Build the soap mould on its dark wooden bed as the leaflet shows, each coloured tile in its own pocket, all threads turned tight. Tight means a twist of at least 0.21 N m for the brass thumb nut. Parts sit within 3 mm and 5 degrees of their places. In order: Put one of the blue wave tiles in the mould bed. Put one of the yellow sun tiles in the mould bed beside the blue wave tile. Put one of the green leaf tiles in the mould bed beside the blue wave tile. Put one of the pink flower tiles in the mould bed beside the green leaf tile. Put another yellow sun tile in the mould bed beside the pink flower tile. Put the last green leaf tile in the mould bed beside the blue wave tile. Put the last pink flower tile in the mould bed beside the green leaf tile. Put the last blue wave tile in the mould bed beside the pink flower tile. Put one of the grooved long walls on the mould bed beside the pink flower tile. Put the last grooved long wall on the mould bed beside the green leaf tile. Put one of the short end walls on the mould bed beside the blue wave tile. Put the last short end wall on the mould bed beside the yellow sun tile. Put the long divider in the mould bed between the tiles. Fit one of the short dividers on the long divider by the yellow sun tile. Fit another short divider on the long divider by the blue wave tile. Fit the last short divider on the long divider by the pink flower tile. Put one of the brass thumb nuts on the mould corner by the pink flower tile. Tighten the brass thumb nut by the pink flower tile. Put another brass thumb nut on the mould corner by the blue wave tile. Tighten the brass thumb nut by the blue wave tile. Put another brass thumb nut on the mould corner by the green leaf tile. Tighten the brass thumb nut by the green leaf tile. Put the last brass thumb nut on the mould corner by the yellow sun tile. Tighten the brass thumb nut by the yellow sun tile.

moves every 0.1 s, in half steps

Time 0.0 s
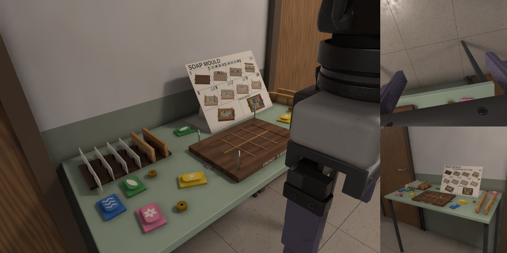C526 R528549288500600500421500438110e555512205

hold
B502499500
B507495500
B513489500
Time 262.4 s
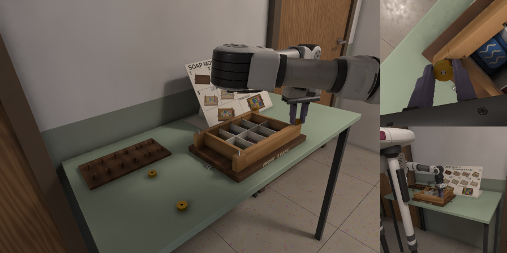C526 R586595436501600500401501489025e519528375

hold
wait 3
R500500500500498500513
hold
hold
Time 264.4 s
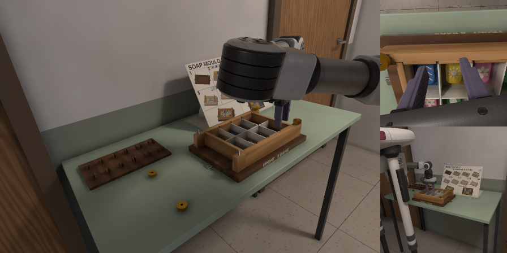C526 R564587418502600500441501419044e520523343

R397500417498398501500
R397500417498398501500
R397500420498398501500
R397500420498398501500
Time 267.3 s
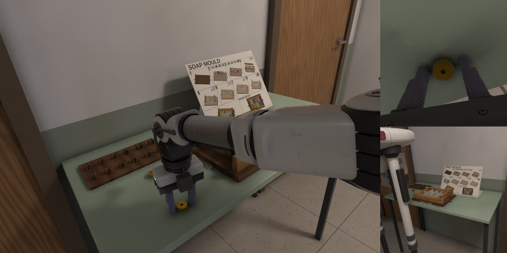C526 R486613360500600500589500545044e544530295

hold
R500500500500500500469
hold
hold
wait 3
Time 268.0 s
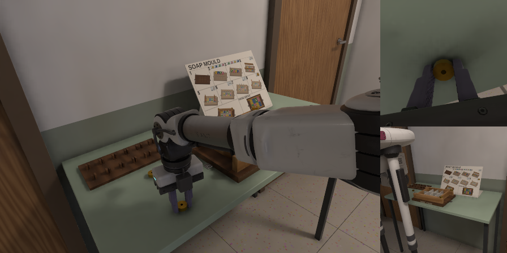C526 R486613360500600500589500545027e544530295

hold
hold
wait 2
R500484500e504502495
R501464502e504490498
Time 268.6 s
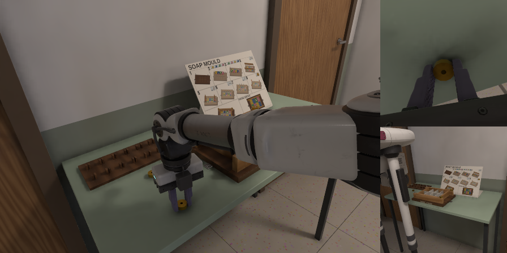C526 R486612360500600500590500545026e545530295

R505434502500494500500
R510408506500484500500
R523398517501462497500
R540406531501438497500
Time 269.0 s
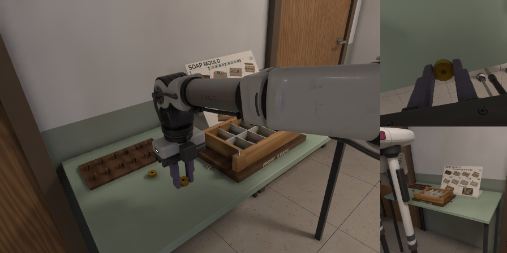C526 R489592362501600500579499561026e547521295

R552438540500416500500
R560474547500400500500
R564496549499394498500
R564500549499392498500
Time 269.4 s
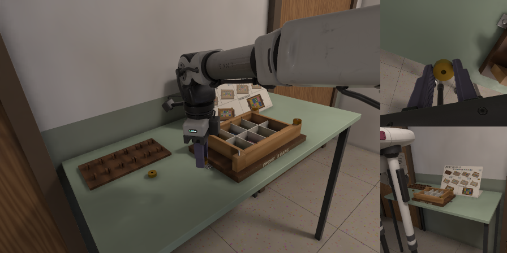C526 R502587372500600500519500598026e549510297

R563500548500394500500e500466516
R563500548502396499500e494494510
R563500548502396499500e484524504
R560502547499396498500e480520509
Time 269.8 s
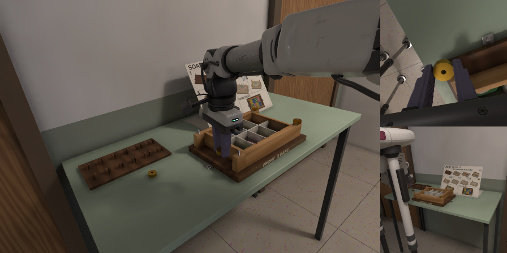C526 R514587380500600501455500589026e548508299

R555500543499402498500e478524510
R551502538500414500500e481512515
R541504532500430500500e485496518
R531506524500446500500
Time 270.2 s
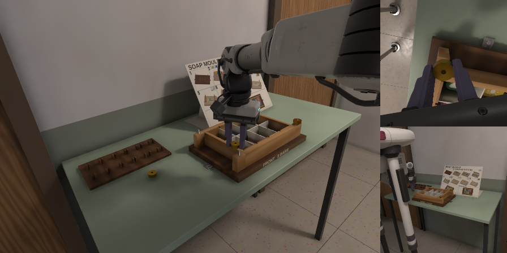C526 R525587389500600500409500542026e544510302

R522508515501464497500
R512508509502478499500
R505506504500490500500
hold
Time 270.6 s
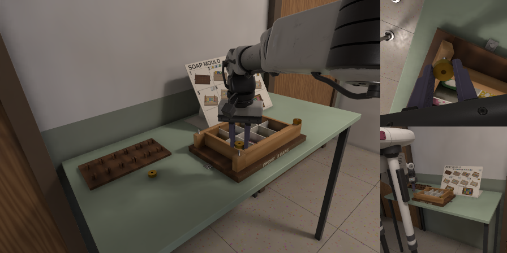C526 R527589391501600501404500528026e543508304

hold
R500500500
R500504500
R498508501
R498510501
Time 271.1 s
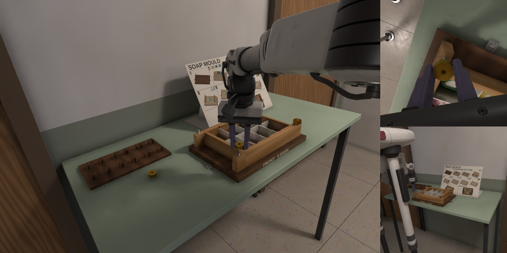C526 R527589391501600500404501528026e542509304

R498512501
R500512500
R500512500
R500510500
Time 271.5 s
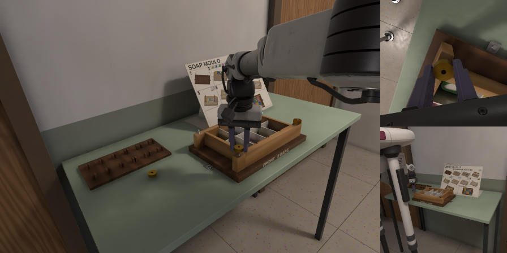C526 R527592391501600500404501528026e541510305

R500512500
R499512498
R500512500
R499508498
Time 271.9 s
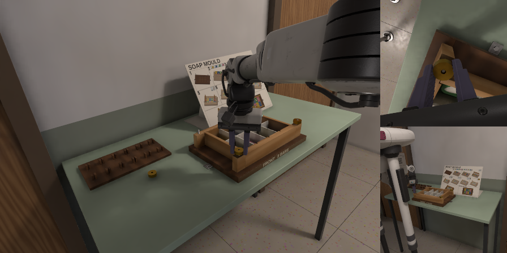C526 R527594391501600500404501529025e541511305

hold
R500500500
hold
hold
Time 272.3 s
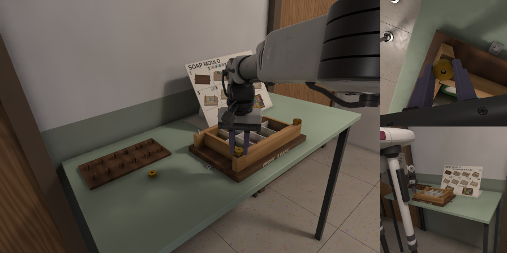C526 R527594391501600500404500529025e541510305

hold
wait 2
R497500499500520500500
R500500500500546500500
R498500501500580500500
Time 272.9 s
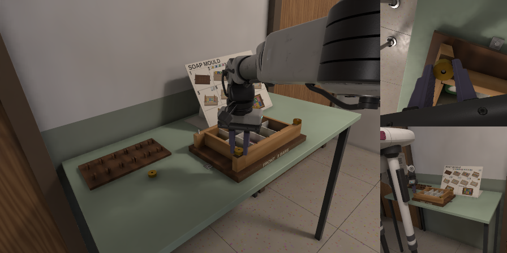C526 R527594391501600500410501543025e541511305

R498500501500608500500
R498500501500620500500
R498500501500622500500
R498500501503624501500
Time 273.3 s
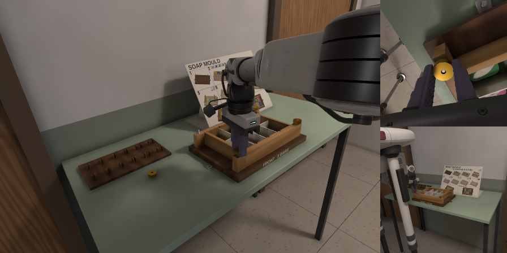C526 R527594391501600500470500595025e540515304

R498500501503624501500
R498500501500624500500
R498500501500624500500
R500500500503624501500e500524496
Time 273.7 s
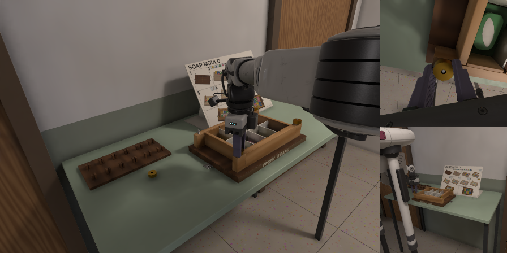C526 R527594391501600500556500583025e539519303

R500500500503624501500
R501500502502624499500
R501500502500622500500
R501500502502622499500
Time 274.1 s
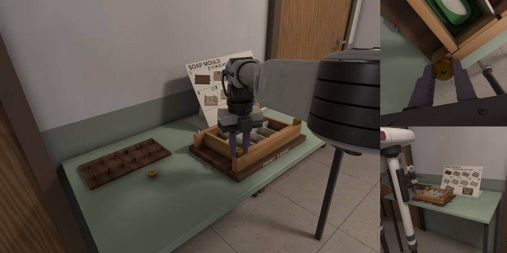C526 R527594391500600500600500508025e539523302

R500500500502624499500
R500500500500624500500
R502502499500624500500
R502502499502624499500
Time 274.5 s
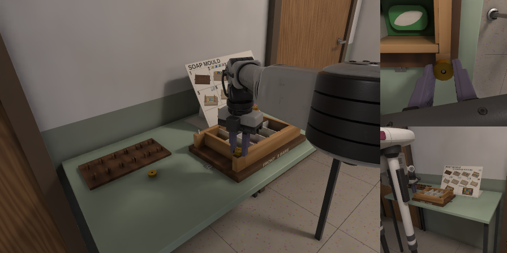C526 R527594391500600500576500436025e539526302

R502502499500624500500
R502502499500624500500e499518498
R502502499500624500500
R502502499500622500500
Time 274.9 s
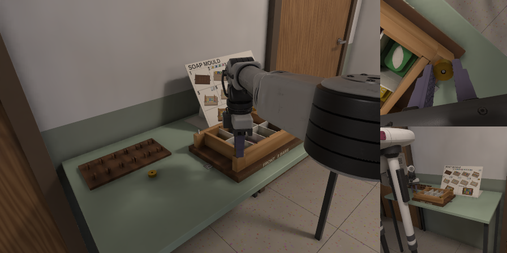C526 R527594391500600500486500401025e539529302

R501502497500624500500
R501502497500624500500
R501502497500614500510
R501502497500572500500
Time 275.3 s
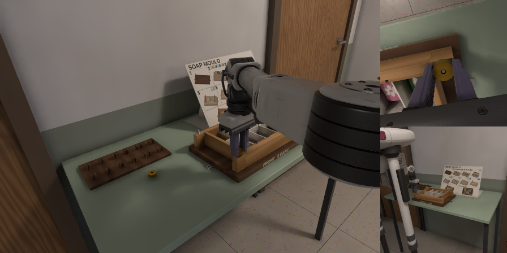C526 R527594391500600500415501447025e539531301

R501502497500518500500
R501502497500452500500
R500500500500402500500e500498500
R501500502500380500500
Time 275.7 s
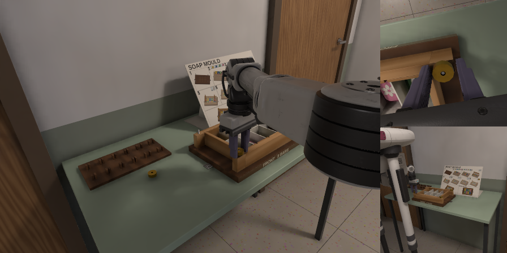C526 R527594391500600500422500437035e539530301

R501502502500376500500
R500502500500376500500
R500502500500376500500
R500502500500378500500
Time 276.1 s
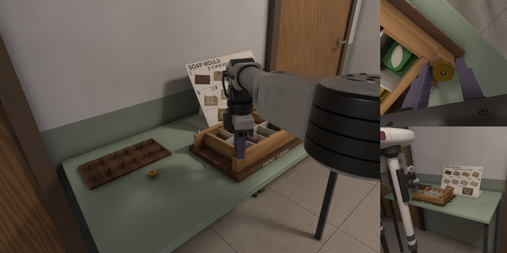C526 R527595391500600500512500401035e539528302

R500502500500378500500e500496500
R500500500502376499500
R500500500502376499500
R500500500499376498500
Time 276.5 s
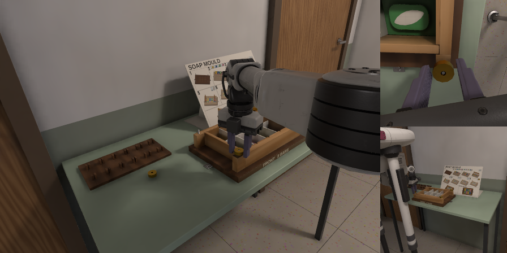C526 R527595391500600501579500438035e539526302

R500500500499376498500
R498500501500376500500
R500500500500376500500e501492502
R500500500500378500500
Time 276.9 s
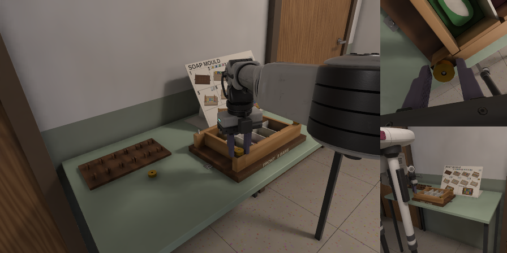C526 R527595391501600500594499534035e539523302

R500500500500378500500
R500500500498376501500
R500500500498376501500
R500500500500376500500
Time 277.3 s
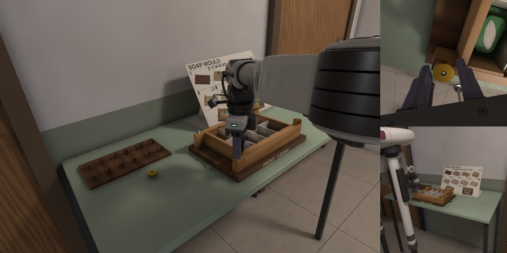C526 R527595391500600500533500595035e539520303

R500500500500376500500e503488501
R500500500500376500500
R501500502500376500500
R500500500500378500500
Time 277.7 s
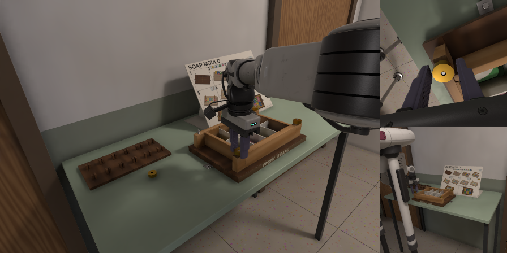C526 R527595391501600500446500584035e540516304

R500500500500382500478
R500500500500410500500e501490502
R500500500500442500500
R500500500500472500500
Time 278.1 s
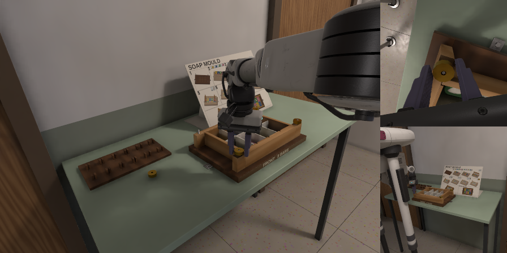C526 R527595391500600500406500533026e540514304

hold
hold
hold
hold
R500500500500522500500
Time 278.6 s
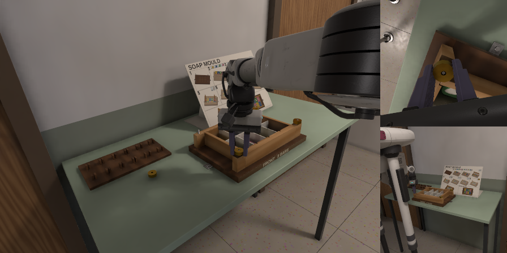C526 R527595391500600500405500531025e540513304

R500500500500548500500
R500500500500580500500
R500500500500606500500
R500500500500620500500
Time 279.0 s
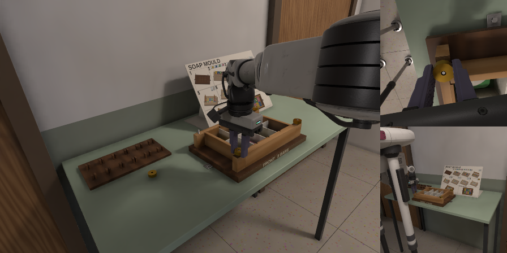C526 R527595391501600500442500581025e540516304

R500500500500624500500
R500500500500624500500e497524495
R500500500500624500500
R500500500500624500500
